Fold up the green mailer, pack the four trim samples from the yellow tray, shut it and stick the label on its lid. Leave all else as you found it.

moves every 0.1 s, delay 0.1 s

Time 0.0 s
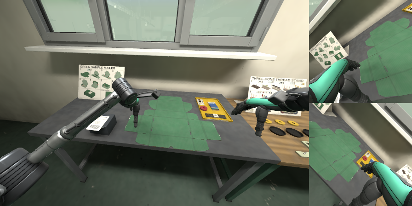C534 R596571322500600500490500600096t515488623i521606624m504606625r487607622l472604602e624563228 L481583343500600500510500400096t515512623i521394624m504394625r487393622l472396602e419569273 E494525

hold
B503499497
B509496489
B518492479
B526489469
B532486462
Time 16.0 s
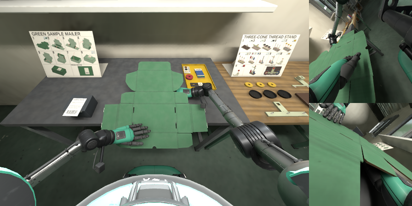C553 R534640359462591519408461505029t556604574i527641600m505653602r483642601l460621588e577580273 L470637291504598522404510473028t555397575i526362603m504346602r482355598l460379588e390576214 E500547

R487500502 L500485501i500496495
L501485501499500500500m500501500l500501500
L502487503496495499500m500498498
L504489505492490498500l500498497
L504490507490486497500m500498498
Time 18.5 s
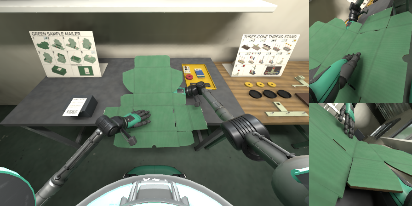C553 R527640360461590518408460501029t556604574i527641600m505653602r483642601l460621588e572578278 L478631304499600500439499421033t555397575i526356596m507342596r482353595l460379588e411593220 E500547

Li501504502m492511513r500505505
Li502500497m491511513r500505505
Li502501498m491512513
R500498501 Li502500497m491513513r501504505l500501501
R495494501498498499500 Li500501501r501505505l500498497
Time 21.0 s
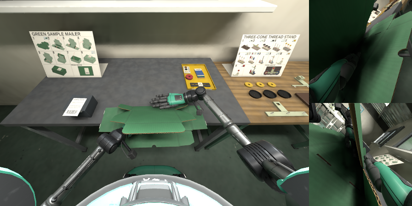C553 R519632337457590512410458491023t544610569i527641600m505653602r483642601l460621588e584588259 L481638306515596524445529422030t555397575i527356596m501346601r484355598l461379588e412591207 E500547

Rt521489507 Lm502516515
R498510496t524489505 Lr500501501
Rt525488505 Lm502516514
R498511496504499497500t526487506 Li500501501m502516514r499501500
Rt527485506 Lm503516514r499501500
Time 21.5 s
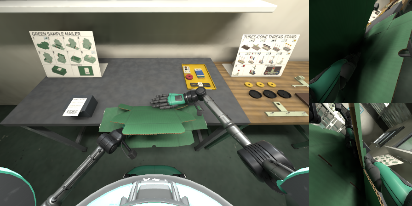C553 R519632337457589511410457491023t544609570i526641601m505653602r483642601l461621588e584588259 L481638306515596524445529422030t555397575i527356596m502347602r484356599l460379588e412591207 E500547

R499510495t526485507 Lr498501500
Rt526484506 Lm503516515r498501499
R500509497502499497500t524484507 Lm503516515r497500498
R500503503497498496500t525483507 Li499501501m504516515r497499497
R500498511493498496500t525482507 Lm504516515r497498496
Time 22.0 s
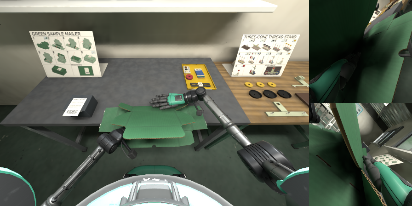C553 R518631337456589511410457493025t549607573i526641601m505653602r483642601l461621588e584588259 L481638306515596524445529422030t555397575i527357597m503347602r484356599l460379588e412591207 E500547

R501495519492499497500t525482505 Li499501502r496498495
R502494525493500498500t519485504 Lr496497494
R501496528t513489502 Lm504517516r496497493
R500499530t507494500r500499500 Lr498496493
R500505530t503498499r499503496 Lm505517516r500498497
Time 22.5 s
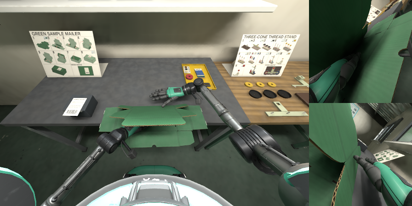C553 R519628347459591498409459498044t575588580i526641601m505653602r483642601l461621588e576580274 L481638306515596524445528421031t555397575i527356596m503346601r480353594l460379588e412591207 E500547

R502507527t500501499 Lr502502504l500501501
R509508519503502499500t498503499 Lm505518516l500498497
R516507512504503499500t495506498 Lr502504505
R521508508505504499500t492508497r500503496 Lm504518517
R520507508505504500500t491508497 Li498502502
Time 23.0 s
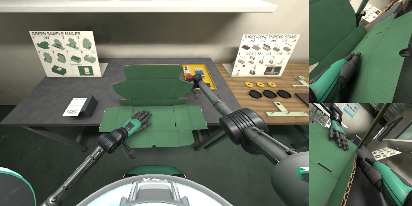C553 R522631356459591501409460498040t573592578i526641601m505653602r482642601l461621588e571574281 L481638306516596524445528421031t555397575i527356596m504346601r482354596l461380589e412591207 E500547

R519508508504504500500t491506499 Lm504518517
R519508509504504500500t488507499 Li498501501
R519508509505504499500
R520507508505505499500 Lm504518516r500501501
R520507507505505498500 Li499502501
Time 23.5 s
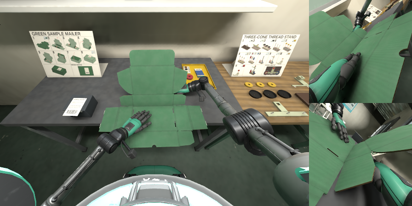C553 R532635361461591513408460501029t557603575i526641601m505653602r483642601l461621588e574574280 L481638306516596524445528421031t555397575i527356596m504346601r482355597l461379588e412591207 E500547

R525506504504506498500
R537504499502509498500 Lm504519516r500501501
R549502493500512498500 Li499501501
R554500488499513498500e538509467 Li499500500
R553498485498514498500 Lm503519517r500501502
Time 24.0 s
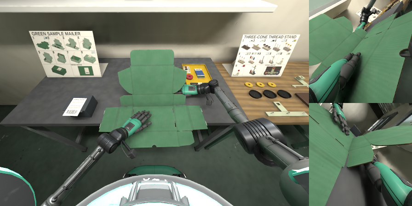C553 R547636361466592521408463512029t556604575i526641601m505653602r483642601l461621588e583578272 L481638306516596524445529421030t555397575i526357596m505346601r482355597l461379588e412591207 E500547

R552497483496514499500 Li500500501
R549496479495515499500 L499508497
R543493472494515500500 L499500497r500501501
R534491463494514501500 L499492498i500502502r500500499
R522488454494512503500 L500486498i501500501r500500499
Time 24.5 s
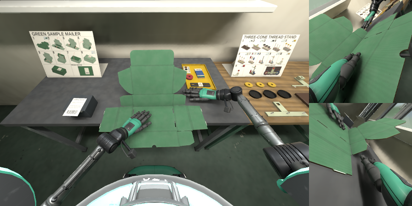C553 R573634351474594523413467537029t556604575i526641601m505653602r483642601l461621588e600580253 L481637306515596523445527421030t555397575i526357597m505348603r482356598l461379588e412591207 E500547

R511489456495509504500e526490450 L499487497i501500500
R503493473 L499492498m502509507l500501501
R500498491498501502500 L499498499498501501500m500503503l499498497
Lm499499500
R500501501 Lm499498498
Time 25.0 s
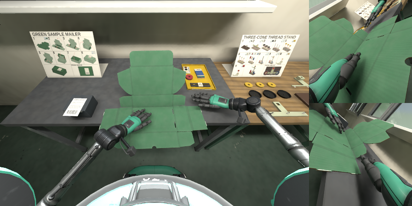C553 R579630335473594521420466550029t556604575i526641601m505653602r483642601l461621588e610577235 L481632305513597519444523420023t555397575i527357597m507361615r482356597l461380589e411591209 E500547

R500500500500500500500 Lm498497497
Lm498496497
R500499491 L499498501498502501500m498495496
R501499471500502502500 L497492503492506502500m499493493
R502499452500503503500 L495486505487509503500m499494493
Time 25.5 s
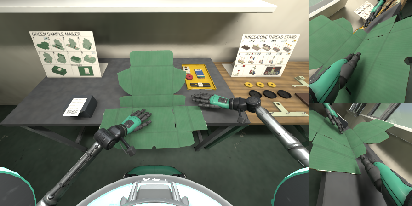C553 R579630334472594520421466550029t556604575i526641601m505653602r483642601l461621588e610577234 L481632305513598518443522421026t555397575i527357597m505355611r482356597l460379588e411591209 E500547

R501501443500501503500 L494483505485511503500m500493493
R499502443501500503500 L494484504484511503500
R499504443502499503500 L494484504484511503500m500498498
R499504443502499504500 L494484505484511503500
R499504443501499504500e486491450 L495484505484511503500
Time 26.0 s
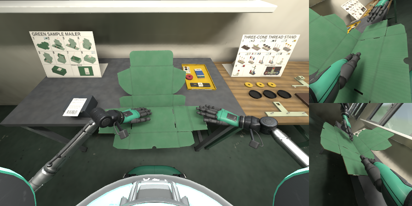C553 R579631305468592523424461551029t556604575i526641601m505653602r483642601l461621588e610572203 L478624306507599489428497431030t555397575i527357597m505347602r482356597l460379588e405589232 E500547

R499504443501499503500e483490452 L496486506485511503500
R499504443501499503500e480489454 L499489508485512504500
R499506443502499504500e476490457 L501491511486513504500l500501501
R499511445502499504500 L502492513486513505500l500498497
R499521454503498506500 L503493514486512505500
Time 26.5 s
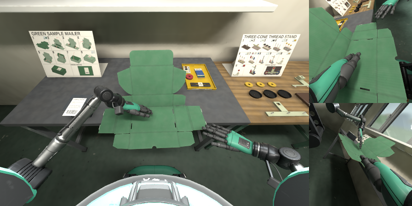C553 R578632280463589525425455549029t556604575i526641601m505653602r483642601l461621588e602568184 L476618308496594466417478449030t555397575i527357597m504347602r482356597l460380588e409588249 E500547

R499538472504496509500 L504493513486512504500
R499551488506495511500 L504493513487513504500
R499558496507495512500 L504494513487513504500e519483537
R491550499506495510500 L503497512489511504500e513481532
R472530502503494507500 L500504507494506502500e504486518
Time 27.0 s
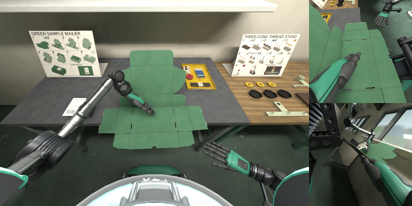C553 R577651267449580531431440540029t556604575i526641601m505653602r483642601l461621588e593578185 L477615314479583447411462476030t555397575i527357597m504347602r482356597l461379588e419583268 E500547

R454511505501493503500 L498511501498502501500e498494505
R446502506501492502500 L497514499e495498499
R445500507501492502500 L497515499r500501501e496499499
R446500508501493502500 L498518499r497501502e498501498
R447498509500494501500 L500519498r496501502
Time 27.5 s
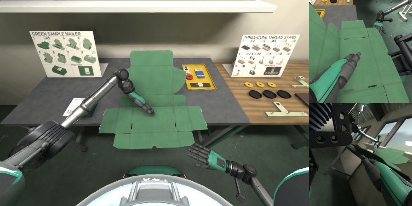C553 R553659270438574526431433528029t556604575i526641601m505653602r483642601l461621588e587587193 L477618317477581446410462481030t555397575i527357597m506346602r488354595l461379588e418579273 E500547

R447496510500495501500 L500517497m497501501r492501502
R450495510500496501500e490507504 L500514497r490504505
R455495510500497500500 Lr488504506
R463496509500497500500 Lm494503504r487505506l499498497
R472496507 Lr486505506l499498496
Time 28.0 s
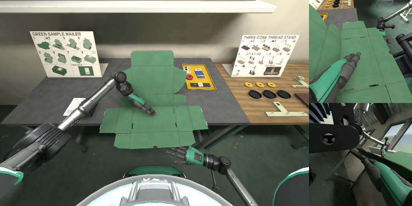C553 R530657274436574522430432523029t556604575i526641601m505653602r483642601l461621588e582590195 L477620317480583448408466480031t555397575i527357597m509345600r491352593l461379588e417580271 E500547

R482498505 Lm493504504r485507507l499498496
R491499503 Lm492503503r485507507l499497495
Lm492504504r484506506l500501500
Lm491504504r484508508
Lr483508508
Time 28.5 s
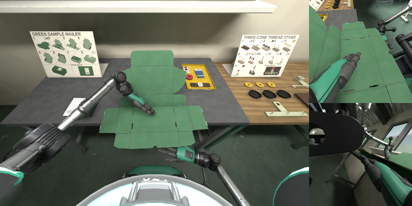C553 R521656276436573521430432522029t556604575i526641601m505653602r483642601l461621588e579592196 L477620317481583448408467481030t555397575i527357597m507346601r488353594l460379588e417580271 E500547

R501500501 Lm492504504r483509508l499496495
Lm492504504r485509508
R501496501499499500500 Lm492504504r484509508
R502487501499498499500 Lm492504504r484510509
R504479500498498497500 Lr483510509
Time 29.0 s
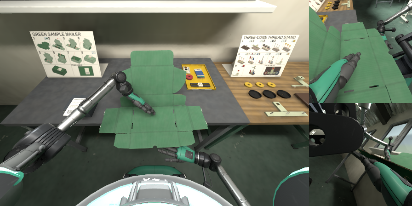C553 R521656276435573521430432522029t556604575i526641601m505653602r483642601l461621588e579592196 L477620317481584449407468481030t555397575i527357597m505347602r486354595l461379588e417580271 E500547

R505474500497498493500 Lm493504504r483510509
R506472499496498489500 Lr482511509
R507471499496498486500m500501498 Lr482511509
R506470499495498484500m500502497 Lr481511509
R505469500495498483500 Lr481511509
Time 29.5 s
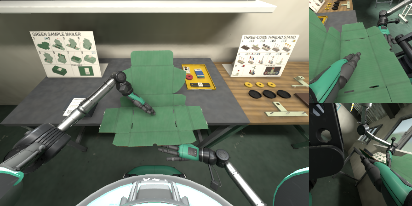C553 R525643274448585514419447523028t556604575i526641601m505653602r483642601l461621588e592583192 L477619317482584449407468482029t555397575i527357597m504347602r485355597l460379588e417580271 E500547

R503468504496499484500 Lr481511508
R501469510497501486500m500500501 Lr481511508
R498470516498502488500
R497473521498502489500 Ll500501501
R497476525497503489500l497505493 Lm495504504l500498497
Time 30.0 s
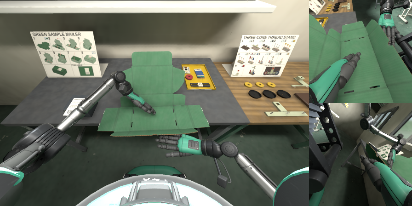C553 R526630276468595508409467526029t556604575i526641601m505654602r483642601l463618591e601579196 L477619317482585450407470482030t555397575i527357597m504347602r483355597l460379588e417580272 E500547

R497480530497503489500l495506492 Lm495504505r482512508
R496484534497503488500l494507490 Lr484512509
R494489535496502487500l494507490
R494495533496501487500l494505492 Lm499503504r487514512
R497500529496500489500l493503493 Lm499502503r488515513
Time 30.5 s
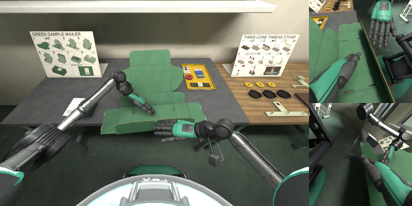C553 R524620290491600503405490530029t556604575i526641601m505653602r483642601l463622587e599587219 L477620317482584449407468481030t555397575i527357597m500346602r478352594l461379588e417580271 E500547

R500504523497499492500l494503493 Lm500503503
Rl495502494 Lm501504504r489516514
R500503506r496503495l501501498 Lm501504505r490517515
Rr496504495l503500500 Lm502502503r490517515
R500502503r495504494l503500500 Lm503502502r491517515
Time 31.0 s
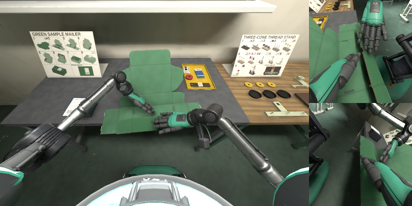C553 R524620296500600500404499529029t556604575i526641600m505653602r486642601l457623584e597589227 L477620317482584450407468481029t555397575i527357597m501348603r479353594l461379588e417580271 E500547

Rr494504494l501499500 Lm503502502r492518516
Rr494504493 Lm504502502
Rr493504493l500502498 Lr492519517
Rr494504492 Lm503501501
Rr494503492l500502497 Lm503501500r492520517
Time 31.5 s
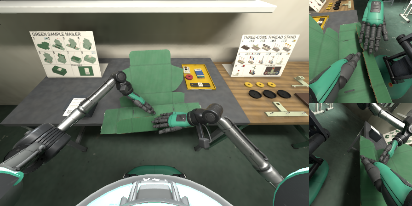C553 R524620296499600500404499529029t556604575i526641600m505653602r484643600l460621588e597589227 L478620318482584450407468480029t555397575i527357597m503348604r481353595l461379588e417580271 E500547

R499502503r495500497l500502497 L496514496492502510500m503501500r492520518
R497502504499502500500r495500497 L495514498492504510500m502501499r492521518
R496503504r497500498l500499500 L495514499492505510500m501500497r492521518
R496503504m500501498r498500499 L495514499493505510500m500498496
R496503505499501499500m498501498r500501500 L495514499493505510500m500498495r492522518l500501501
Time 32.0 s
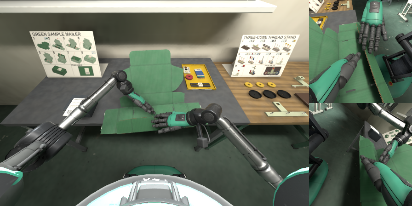C553 R523621297499600500405499530029t556604575i526641600m506653602r478646592l461621588e596590228 L477620319479584450407468484029t555397575i527357597m506348604r482353595l461379588e418579273 E500547

R495503505499502499500r503499504l499503496 L495514499492506510500m499498497l499498497
R495503505m496500500r504498505 L494514499492506510500m499500501r493523519
R495502504 L495514499493506510500m498502503
Rm495500500r503499502 Lm499501502r493523519
Rr504499502 L496514496m499500500
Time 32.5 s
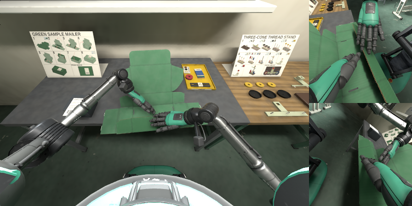C553 R521621298499600500405499532029t556604575i526641600m507653602r480645596l460620588e595591229 L476620321476585453406468490030t555397575i527357597m505347602r482354596l461379588e419578275 E500547

R498502502500501499500m494501499 Lr493523519
Rm493501499r505499502
Rr505499502 Lr493524519
Rm492501499r506500501
Rr506501500
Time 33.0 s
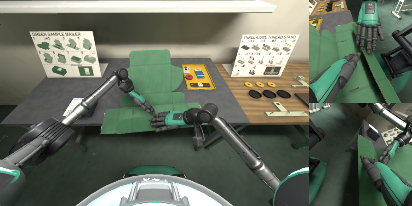C553 R521621298499600501405499533029t556604575i526641600m507653602r480644599l460621588e594591229 L476620321475585453406468491030t555397575i527357597m504347602r482354597l460379588e419578275 E500547

Rm491501499r507501499 Lr494524519
R499504501m491501498r507501499
R499505501m490500499r507500500 Lr494524519
R499506500m490497502r508502498
R499507500m490501498l500502497
